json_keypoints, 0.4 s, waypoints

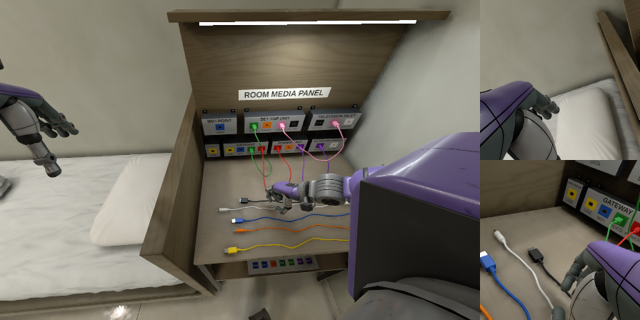R 336 -278 833, -2 31 -95, 99 11 1, 12, tips 17 28 107, 17 66 108, 7 44 74, -10 40 66. L 468 152 1187, 0 0 -100, -100 0 0, 96, tips 15 12 123, 21 -106 124, 4 -106 125, -13 -107 122. Base. Head -27 46. Camera 131 -36 1376, 62 -31 -72, -45 -89 0
{"right": {"points": [338.5, -314.8, 947.2, 319.6, -279.5, 832.9, 351.6, -276.0, 833.2], "thumb": [17.0, 27.7, 106.7], "index": [17.4, 66.1, 107.7], "middle": [6.6, 43.7, 74.4], "ring": [-9.8, 40.2, 65.7]}, "left": {"points": [468.4, 152.7, 1306.7, 410.4, 152.4, 1186.6, 526.4, 152.4, 1186.7], "thumb": [15.1, 12.0, 123.1], "index": [21.1, -105.7, 124.2], "middle": [4.0, -106.2, 125.3], "ring": [-12.5, -106.9, 121.5]}, "base": [0.0, 0.0, 0.000], "head": [-0.467, 0.799]}

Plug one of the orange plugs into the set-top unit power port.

{"right": {"points": [288.7, -240.8, 930.2, 297.1, -179.2, 826.3, 328.0, -189.3, 827.9], "thumb": [17.4, 27.1, 107.1], "index": [17.2, 66.2, 107.6], "middle": [6.5, 43.7, 74.0], "ring": [-9.9, 40.2, 65.8]}, "left": {"points": [468.0, 152.8, 1307.4, 410.2, 152.5, 1187.3, 526.2, 152.5, 1187.4]}, "base": [0.2, -0.1, 0.000]}
